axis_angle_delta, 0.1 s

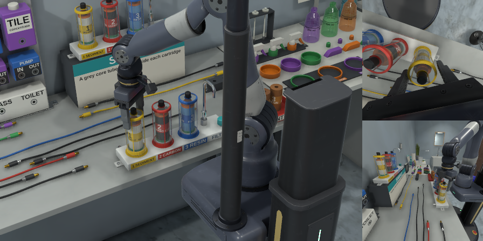R 341 217 948, 0 0 -100, -54 84 0, 67. Base. Camera -965 821 1949, 70 -41 -58, -52 -86 -2

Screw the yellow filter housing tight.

position: 0.0 0.0 -0.1; rotation: 0.00 0.00 1.00 28.1
base: 0.0 0.0 0.0
